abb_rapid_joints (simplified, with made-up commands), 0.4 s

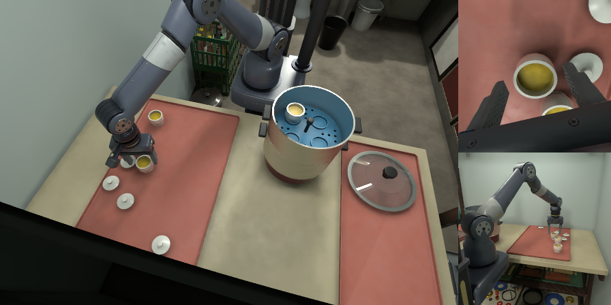R joints 32 55 63 0 62 -48, 539 -299 57, -1 0 -100, 29 -96 0, 70. Torso joints 476. Base. Camera 835 60 738, -50 -12 -86, -25 97 1
MoveAbsJ [31.9,55.1,62.7,-0.2,62.5,-48.4], v10, fine, tool0;
g_MoveTo 69.9;
Set_torso [476.0];
Set_base [0.0,0.0,0.0];

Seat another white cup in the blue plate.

MoveAbsJ [31.9,57.0,63.3,0.0,59.7,-48.6], v60, fine, tool0;
g_MoveTo 24.7;
Set_base [-0.1,0.0,0.0];
